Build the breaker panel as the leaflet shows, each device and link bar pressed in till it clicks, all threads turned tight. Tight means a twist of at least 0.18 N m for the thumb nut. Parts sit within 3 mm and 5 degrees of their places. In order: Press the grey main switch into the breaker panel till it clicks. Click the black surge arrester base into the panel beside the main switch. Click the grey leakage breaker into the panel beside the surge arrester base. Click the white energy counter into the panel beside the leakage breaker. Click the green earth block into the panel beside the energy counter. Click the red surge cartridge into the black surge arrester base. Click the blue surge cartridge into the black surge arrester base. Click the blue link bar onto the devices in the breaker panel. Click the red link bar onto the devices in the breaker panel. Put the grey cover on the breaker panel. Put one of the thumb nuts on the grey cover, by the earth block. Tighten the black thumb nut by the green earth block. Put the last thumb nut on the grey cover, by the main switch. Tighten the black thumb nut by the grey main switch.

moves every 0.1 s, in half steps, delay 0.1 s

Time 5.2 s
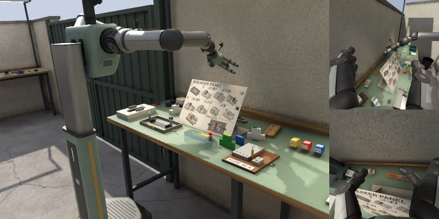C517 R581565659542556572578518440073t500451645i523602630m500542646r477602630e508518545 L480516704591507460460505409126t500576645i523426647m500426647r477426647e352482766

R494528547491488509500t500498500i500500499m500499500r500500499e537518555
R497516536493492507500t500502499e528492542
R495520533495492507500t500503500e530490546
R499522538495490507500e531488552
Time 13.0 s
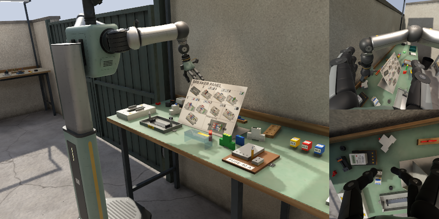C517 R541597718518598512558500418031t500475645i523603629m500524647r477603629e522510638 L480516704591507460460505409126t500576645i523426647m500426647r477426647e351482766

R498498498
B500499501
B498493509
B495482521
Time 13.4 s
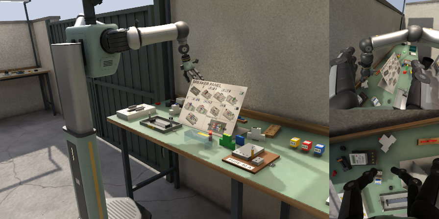C517 R541597718518598512558500418031t500475645i523603629m500524647r477603629e522510638 L480516704591507460460505409126t500576645i523426647m500426647r477426647e351482766

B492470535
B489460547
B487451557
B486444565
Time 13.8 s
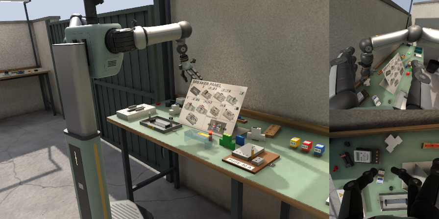C517 R537597723517598514567500426031t500475645i523603629m500524647r477603629e527510640 L478516702595507471471505405126t500576645i523426647m500426647r477426647e345482751

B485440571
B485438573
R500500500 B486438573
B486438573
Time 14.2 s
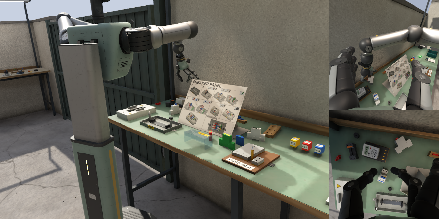C517 R530596728514598517580500439031t500475645i523603629m500524647r477603629e536510646 L476516696599507489489505401126t500576645i523426647m500426647r477426647e335482717

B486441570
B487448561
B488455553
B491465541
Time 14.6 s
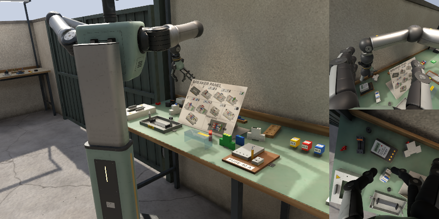C517 R521597734509598520591500459031t500475645i523603629m500524647r477603629e544510655 L476516691599507512512505401126t500576645i523426647m500426647r477426647e333483682

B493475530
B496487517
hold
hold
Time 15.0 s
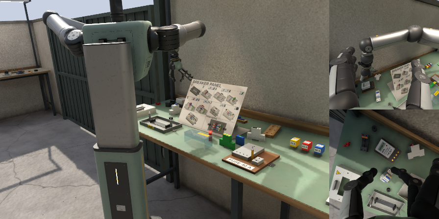C517 R518597735507598521594500466031t500475645i523603629m500524647r477603629e547510659 L476516689598507520519505402126t500576645i523426647m500426647r477426647e334483666

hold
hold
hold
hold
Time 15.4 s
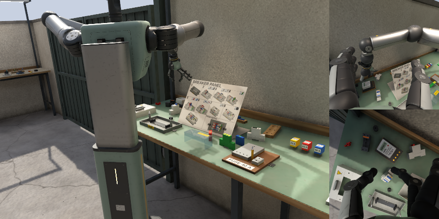C517 R516597736508598520594499466031t500475645i523603629m500524647r477603629e547510659 L474516689598507520519505402126t500576645i523426647m500426647r477426647e334482666

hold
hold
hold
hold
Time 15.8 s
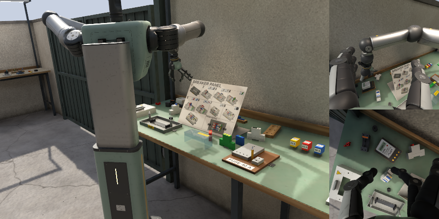C517 R517597735508598521594500466031t500475645i523603629m500524647r477603629e547510659 L475516689598507520519505402126t500576645i523426647m500426647r477426647e334482666

R500500496 L500502496
R502512496e496516502 L502512496e502514502
R502528498e496532502 L502526496e502530502
R502542498e494544503 L500540498e502542504
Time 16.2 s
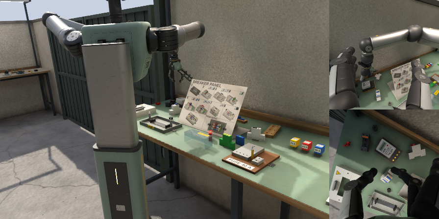C517 R517599735508598521594500466031t500475645i523603629m500524647r477603629e547511659 L475518689598507520519505402126t500576645i523426647m500426647r477426647e334484666

R500550498e494548505 L500550498e505548508
R500550498e494548505 L500550498e505546508
R500540498e496544502 L500542498e502544504
R500536496e496542502 L500538496e502542502
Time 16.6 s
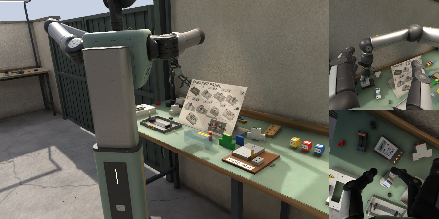C517 R517610736508598520594500466031t500475645i523603629m500524647r477603629e547521659 L475529689598507520519505402126t500576645i523426647m500426647r477426647e334493667

R499536494e496542502 L499538494e502542502
R500538496e496542502 L502538496e502542502
R500536498e496544502 L502536498e502542502
R500530498e496538502 L500530498e502536498
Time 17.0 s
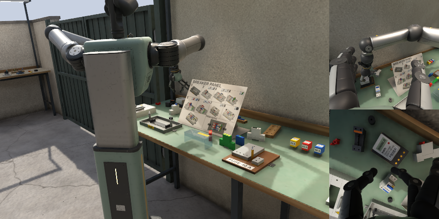C517 R516617735508598521594500466031t500475645i523603629m500524647r477603629e547530659 L475536689598507520519505402126t500576645i523426647m500426647r477426647e334502667

R502516498e496524502 L500516498e500522498
hold
hold
hold
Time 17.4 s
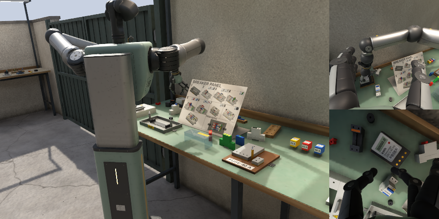C517 R517621735508598521594500466031t500475645i523603629m500524647r477603629e547535659 L475540689598507520519505402126t500576645i523426647m500426647r477426647e334507666

hold
R500500498500502500500
R504500498498510500500t500497500m500503500e488492505
R512500495498520502500t500493500m500507500e488486505
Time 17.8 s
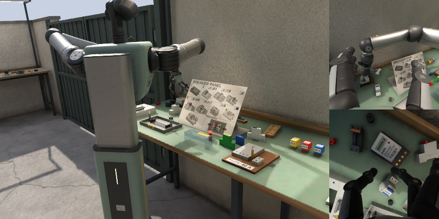C517 R517621735508598520594500465031t500475645i523603629m500524647r477603629e547535659 L475541689598507520519505402126t500576645i523426647m500426647r477426647e334507666

R518498494496528502500t500490500m500510500e483482508
R519498492496534502500t500488500m500512500e479480510
R522498494496536502500t500488500m500512500e479484510
R522500494496538502500t500487500m500512500e483492508
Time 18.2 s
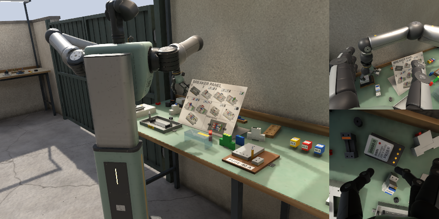C517 R520621734510598515584500445052t500465645i523603629m500534647r477603629e544530660 L475540689598507520519505402126t500576645i523426647m500426647r477426647e334507666

R521500492494538505500t500487500m500512500e483494508
R521500492494538505500t500487500m500512500e485500507
R524498494496536504500t500487500m500512500
R523500492496538504500t500487499m500512499
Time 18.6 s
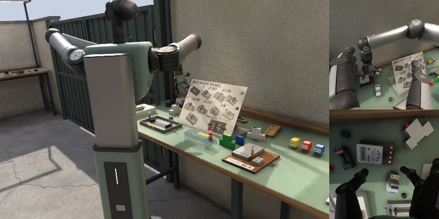C517 R525622734510599509564500424079t500451646i523603629m500548647r477603629e542528661 L475540689598507520519505402126t500576645i523426647m500426647r477426647e334507666

R523500492496538504500t500487499m500512499e490502505
R521500492498536504500t500488499m500511499e490498505
R521498492498536504500t500491500m500507500
R521500492499538506500t500495500
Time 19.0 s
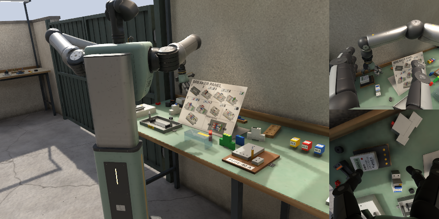C517 R530622732509600504541500409106t500438645i523603629m500562646r477603629e542529661 L475541689598507520519505402126t500576645i523426647m500426647r477426647e334507666

R523500492499538506500
R523500492499536506500e500502500
R523500492499536506500e498496500
R523498492501538506500e504508500
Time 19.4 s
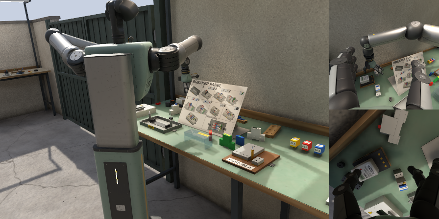C517 R535622731504600500513500401112t500434645i523603629m500564647r477603629e543530660 L475540689598507520519505402126t500576645i523426647m500426647r477426647e334507666

R521498492500538504500e508512497
R521500490501536506500
R523500490501536506500e510504495
R523500490503538506500e513504493
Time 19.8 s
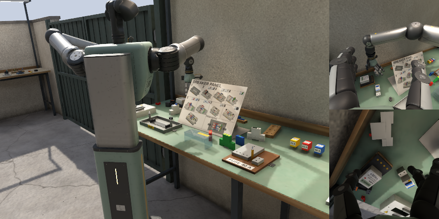C517 R540622730500600500485500401112t500434645i523603629m500564647r477603629e546531659 L475541689598507520519505402126t500576645i523426647m500426647r477426647e334507666

R521500492503536506500e517508490
R521500492503538506500e517510490
R521500492503538506500
R521500490502538504500
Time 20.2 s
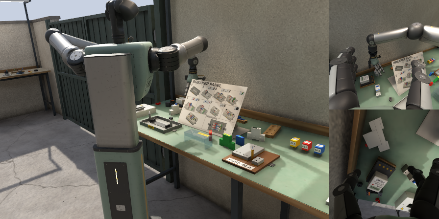C517 R545623729495600502458500409112t500434645i523603629m500564647r477603629e551532656 L475540689598507520519505402126t500576645i523426647m500426647r477426647e334507666

R521500490504536504500
R521500492505536506500
R521500490505536506500
R521500490504538504500
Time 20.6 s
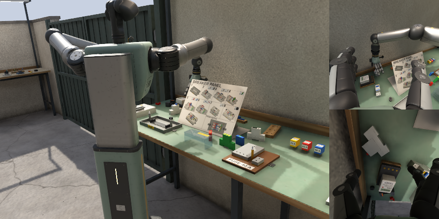C517 R549623728493600506437500422112t500434645i523603629m500564647r477603629e557534652 L475541689598507520519505402126t500576645i523426647m500426647r477426647e334507666

R521500490504538504500
R521502490504536504500
R519502492506536503500
R519504492506538501500
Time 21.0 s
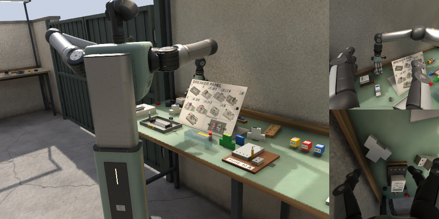C517 R554624727492599511418500443112t500434645i523603629m500564647r477603629e563536647 L475541689598507520519505402126t500576645i523426647m500426647r477426647e334507666

R519504492506538501500
R517506492506538501500
R515510491506536501500
R513514493506536501500
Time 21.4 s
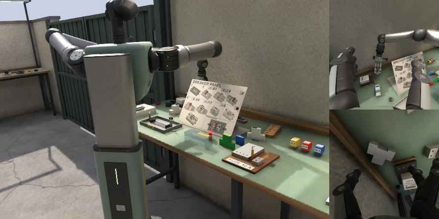C517 R558625726495598517405500469112t500434645i523603629m500564647r477603629e568538641 L475541689598507520519505402126t500576645i523426647m500426647r477426647e334507666

R508516495506538501500
R504520496506538499500
R500518496508536499500
R498518496506532499500
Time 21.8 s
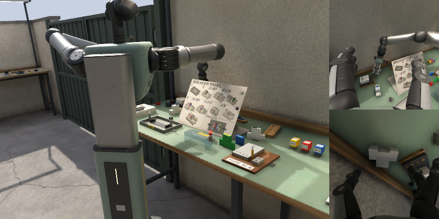C517 R561629725500597523400500500112t500434645i523603629m500564647r477603629e571542638 L475541689598507520519505402126t500576645i523426647m500426647r477426647e334507666

R498514496504524500500
R496508498504516500500
hold
hold
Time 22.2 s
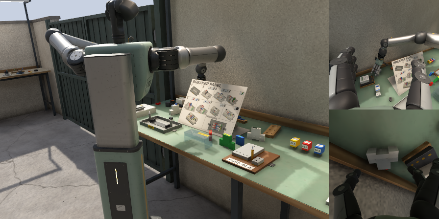C517 R561632725504597526401500517112t500434645i523603629m500564647r477603629e572545636 L475541689598507520519505402126t500576645i523426647m500426647r477426647e334507666

hold
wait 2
R502520498500498500500t500504500m500496500
R502540496500496500500t500507501i500498501m500491502r500498501
R502550496t500502500i500500501m500499500r500500501
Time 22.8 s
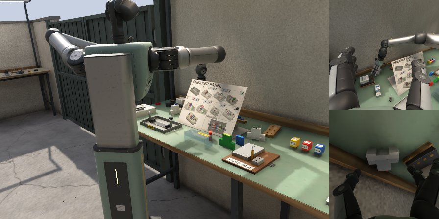C517 R561635725504597526401500516109t500436645i523603629m500562647r477603629e572546636 L475540689598507520519505402126t500576645i523426647m500426647r477426647e334507666

R500546498t500501501m500497501
R498540496t500509502i500498502m500485501r500498502
R500528498t500499499i500501500m500501499r500501500
R500514498t500503500m500498500
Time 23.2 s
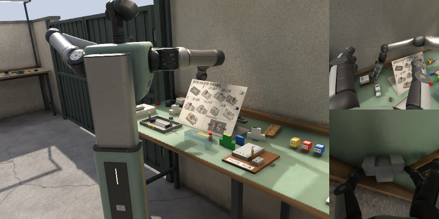C517 R561645725504597526401500515095t500440646i523601630m500553648r477601630e571551637 L475541689598507520519505402126t500576645i523426647m500426647r477426647e334507666

Rt500497499m500509499
Rm500505499
Rt500501499m500501499
Rt500505499m500495499
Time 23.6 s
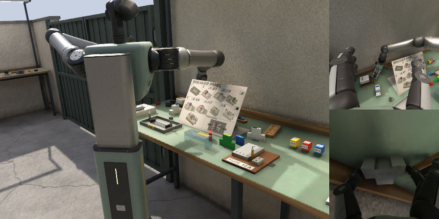C517 R561646725504597526401500515102t500439645i523603629m500559647r477603629e571552637 L475540689598507520519505402126t500576645i523426647m500426647r477426647e334507666

Rt500508500m500491500
Rt500510500m500489500
Rt500501501i500499501m500496501r500499501
Rt500508500i500497503m500486500r500497503
Rt500516500i500494505m500473498r500494505
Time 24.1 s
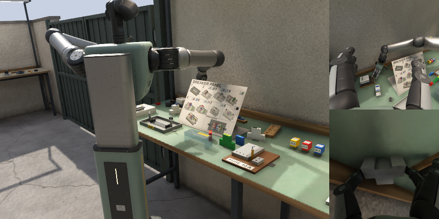C517 R561646725504597526401500515088t500445645i523603629m500551647r477603629e571552637 L475541689598507520519505402126t500576645i523426647m500426647r477426647e334507666

R500500498t500523499i500493505m500466496r500493505
Ri500493505r500493505
Rt500526498i500494505m500464494r500494505
Ri500493504r500494505
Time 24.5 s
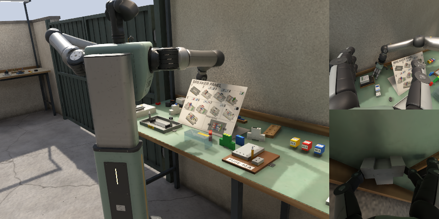C517 R561646725503597526401499515084t500447645i523595635m500548647r477598633e571552637 L475540689598507520519505402126t500576645i523426647m500426647r477426647e334507666

Ri500493504r500494505
Ri500493504
Ri500493504r500494505
hold
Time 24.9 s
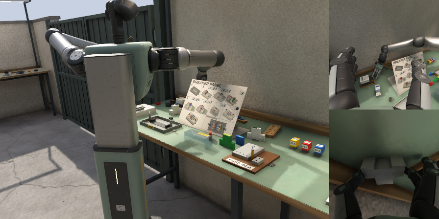C517 R561646725503596526401499515084t500447645i523588640m500549647r477597634e571552637 L475541689598507520519505402126t500576645i523426647m500426647r477426647e334507666

R500496498t500525498i500493504r500492506
R500472498i500494503r500492506
R500442498
R498412500500500498500
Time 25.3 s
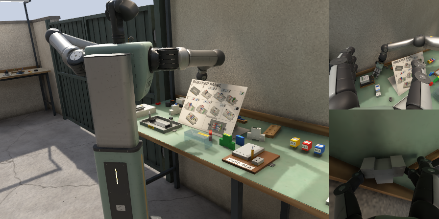C517 R561645725503597526401499515083t500448645i523581644m500549647r477592638e571551637 L475541689598507520519505402126t500576645i523426647m500426647r477426647e334507666

R496394498500498498500
R488394503500490498500e498450504
R481406508500482498500e491450511
R473442512498474498500e485468517
